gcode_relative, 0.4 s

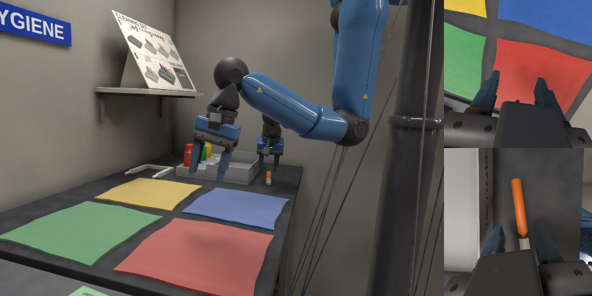R 311 -126 61, 8 -45 -89, -98 -18 0, 45. L 378 375 143, 21 0 -98, -98 -1 -21, 56. Base. Camera 149 1000 312, 29 -94 -17, -95 -31 4

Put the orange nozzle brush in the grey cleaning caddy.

T1 G91 G1 X-5.1 Y0.2 Z-5.8 A-0.8 B-0.3 C-1.0 S44.8
